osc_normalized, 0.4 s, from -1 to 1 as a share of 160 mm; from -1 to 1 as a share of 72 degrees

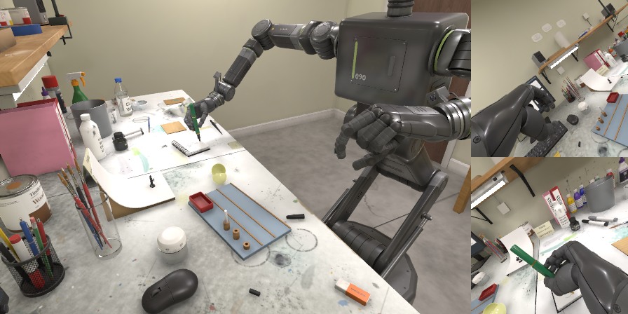R 458 -449 103, 53 75 -41, 81 -58 -1, 10, tips 9 32 124, 22 57 126, 4 58 125, -13 58 121, -28 54 109. L 498 229 266, 53 -37 -77, -62 44 -64, 26, tips 15 -26 124, 24 -67 126, 7 -68 126, -10 -41 66, -21 -39 60. Base. Camera 898 478 511, -48 -73 -48, -82 57 -4

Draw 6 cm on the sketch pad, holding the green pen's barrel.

[0.000, -0.073, -0.003, 0.000, 0.000, 0.000, 1.00, 0.000, 0.000, 0.000, 0.000, 0.000, 0.000, 0.000, 0.000, 0.000, 0.000, 0.000, 0.000, 0.000, 0.000, 0.000, 0.000, 0.000, 0.000, 0.000, 0.000, 0.000, 0.45, 0.000, 0.000, 0.000, 0.000, 0.000, 0.000, 0.000, 0.000, 0.000, 0.000, 0.000, 0.000, 0.000, 0.000, 0.000, 0.000, 0.000, 0.000]
